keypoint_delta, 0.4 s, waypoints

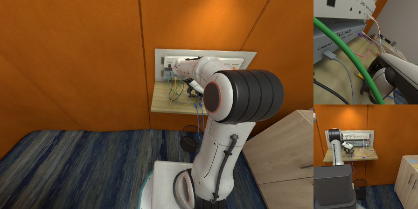R 283 542 556, 4 100 4, 99 -4 -9, 0, tips 25 55 153, 27 76 155, 9 62 94, -14 58 84, -30 58 76. Base. Camera 1418, 0 74 67, 100 0 0

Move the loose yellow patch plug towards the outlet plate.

R500490497501499501501499501t501508497i501493497m500502496r499502496l500501497 B500500500
